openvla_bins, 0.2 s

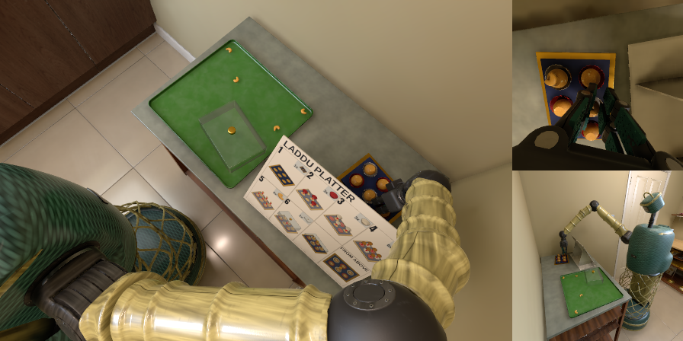R 390 105 880, -4 28 96, -93 34 -14, 15. Base. Camera 930, 4 -28 -96

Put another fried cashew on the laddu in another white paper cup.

125 110 133 128 127 123 23 128 128 124
